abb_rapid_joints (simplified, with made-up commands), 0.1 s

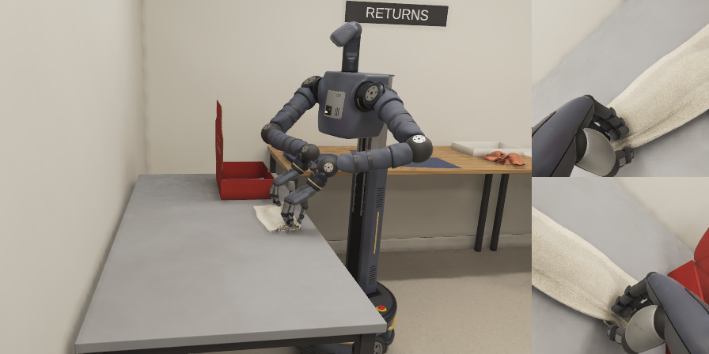R joints 55 -9 -94 82 21 -101 109, 442 134 27, 0 0 -100, 94 -33 0, 17, tips 15 30 124, 21 61 127, 4 64 126, -15 68 123, -30 67 111. L joints 24 63 -45 103 51 -43 17, 509 326 27, 0 0 -100, -95 32 0, 18, tips 16 -31 124, 22 -65 127, 4 -63 125, -14 -68 123, -31 -67 112. Torso joints 733. Base. Camera 1369 1626 586, -48 -84 -25, -87 49 3
T_ROB_R: MoveAbsJ [55.0,-8.6,-93.5,82.0,20.6,-100.7,109.0], v10, fine, tool0;
T_ROB_R: g_MoveTo 17.4;
T_ROB_R: Set_thumb [15.3,30.0,124.4];
T_ROB_R: Set_index [21.3,61.0,126.6];
T_ROB_R: Set_middle [3.6,63.8,126.1];
T_ROB_R: Set_ring [-14.5,68.2,123.4];
T_ROB_R: Set_little [-30.4,66.9,111.4];
T_ROB_L: MoveAbsJ [23.9,63.4,-45.0,102.6,51.4,-43.1,17.3], v10, fine, tool0;
T_ROB_L: g_MoveTo 18.4;
T_ROB_L: Set_thumb [15.8,-30.7,124.0];
T_ROB_L: Set_index [21.9,-64.8,127.2];
T_ROB_L: Set_middle [3.8,-63.3,125.3];
T_ROB_L: Set_ring [-13.8,-67.8,123.5];
T_ROB_L: Set_little [-30.7,-67.4,111.6];
Set_torso [732.6];
Set_base [0.0,0.0,0.0];

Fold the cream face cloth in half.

T_ROB_R: MoveAbsJ [55.3,-8.6,-93.3,83.2,20.8,-101.6,108.9], v50, fine, tool0;
T_ROB_R: g_MoveTo 56.5;
T_ROB_R: Set_thumb [15.2,10.6,124.6];
T_ROB_R: Set_index [20.3,87.0,123.6];
T_ROB_R: Set_middle [3.6,78.8,125.1];
T_ROB_R: Set_ring [-12.9,80.3,122.0];
T_ROB_R: Set_little [-28.3,80.8,109.7];
T_ROB_L: MoveAbsJ [23.6,64.8,-44.7,104.0,52.1,-43.1,17.2], v60, fine, tool0;
T_ROB_L: g_MoveTo 57.0;
T_ROB_L: Set_thumb [14.7,-10.2,123.9];
T_ROB_L: Set_index [20.9,-82.8,125.2];
T_ROB_L: Set_middle [4.0,-83.0,125.2];
T_ROB_L: Set_ring [-11.8,-76.8,121.5];
T_ROB_L: Set_little [-28.4,-82.2,109.9];
Set_base [0.1,0.0,0.0];
